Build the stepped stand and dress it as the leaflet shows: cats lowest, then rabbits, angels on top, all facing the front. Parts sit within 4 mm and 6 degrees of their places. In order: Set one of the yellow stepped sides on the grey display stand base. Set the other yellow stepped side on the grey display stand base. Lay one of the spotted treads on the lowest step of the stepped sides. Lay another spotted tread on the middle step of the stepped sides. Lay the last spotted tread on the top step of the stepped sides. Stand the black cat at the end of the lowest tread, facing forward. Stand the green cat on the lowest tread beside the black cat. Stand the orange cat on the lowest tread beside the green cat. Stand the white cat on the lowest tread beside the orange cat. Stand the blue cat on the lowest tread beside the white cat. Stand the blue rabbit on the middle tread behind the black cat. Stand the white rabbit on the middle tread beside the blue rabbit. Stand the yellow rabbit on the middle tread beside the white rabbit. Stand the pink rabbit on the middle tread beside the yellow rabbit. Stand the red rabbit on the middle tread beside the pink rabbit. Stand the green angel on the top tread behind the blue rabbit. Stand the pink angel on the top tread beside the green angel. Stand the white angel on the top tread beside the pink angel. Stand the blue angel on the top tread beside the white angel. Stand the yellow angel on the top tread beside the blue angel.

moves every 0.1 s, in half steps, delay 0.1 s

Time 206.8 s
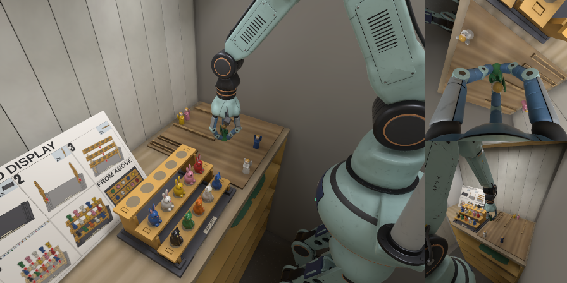C538 R506621416500600500414500551017t500485646i515508646m485508646e563497390

R451432447500514500500
R436458430500520500500
R430484421500524500500
R427500418498524501500
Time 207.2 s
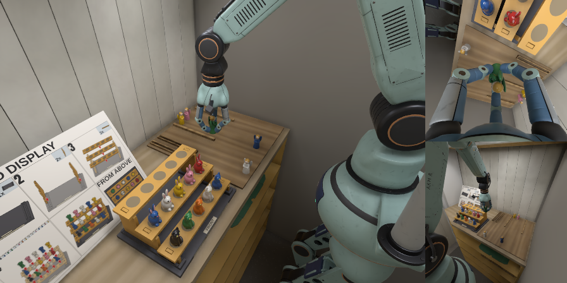C538 R493611402500600501422500562017t500485646i515508646m485508646e562496383

R426508416498524501500
R429510419498524501500
R427512418499524502500
R427512418501524502500
